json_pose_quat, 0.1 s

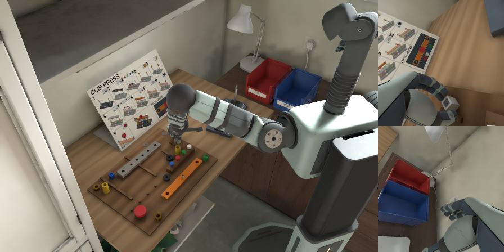R 428 -348 318, 0 0 -100, 100 0 0, 81, tips 13 -10 103, 18 89 104, 3 90 105, -11 90 102. L 428 415 36, -1 0 -100, -100 -2 1, 27, tips 12 -19 104, 20 -59 105, 5 -59 106, -8 -34 55. Base. Camera -575 667 1091, 69 -21 -69, -30 -95 0
{"right": {"position": [0.428, -0.348, 0.318], "rotation": [0.000, -0.707, -0.707, 0.001], "gripper": 0.081, "thumb": [0.013, -0.010, 0.103], "index": [0.018, 0.089, 0.104], "middle": [0.003, 0.090, 0.105], "ring": [-0.011, 0.090, 0.102]}, "left": {"position": [0.428, 0.415, 0.036], "rotation": [0.004, 0.716, -0.699, -0.001], "gripper": 0.027, "thumb": [0.012, -0.019, 0.104], "index": [0.020, -0.059, 0.105], "middle": [0.005, -0.059, 0.106], "ring": [-0.008, -0.034, 0.055]}, "base": [0.000, 0.000, 0.000]}

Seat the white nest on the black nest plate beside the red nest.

{"right": {"position": [0.427, -0.348, 0.318]}, "left": {"position": [0.429, 0.416, 0.032], "rotation": [0.004, 0.716, -0.698, 0.000]}}
